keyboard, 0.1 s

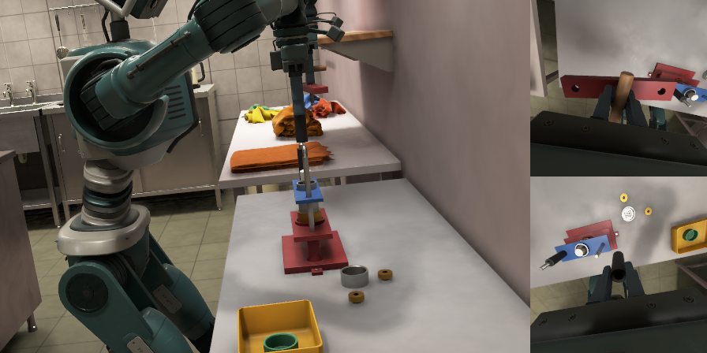R 49 149 1208, 0 100 -1, 0 -1 -100, 22. L 102 127 1630, -1 100 1, 0 1 -100, 22. Base. Camera 496, -2 22 97, 99 11 0

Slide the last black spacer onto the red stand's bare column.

R> d2 w15 x22 L> x22
